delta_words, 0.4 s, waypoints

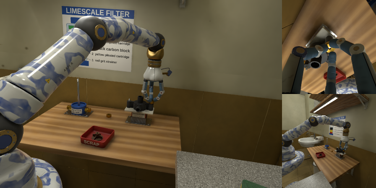R 68 293 816, 1 100 -1, 3 -1 -100, 13, tips 0 -11 144, 18 -1 145, -7 13 144. Base. Camera 414, 2 32 95, 100 -7 0

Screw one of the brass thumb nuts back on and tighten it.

R down 4 tipnear 1 cw 27 open 2t500521486i466492477m523478478 B501500500
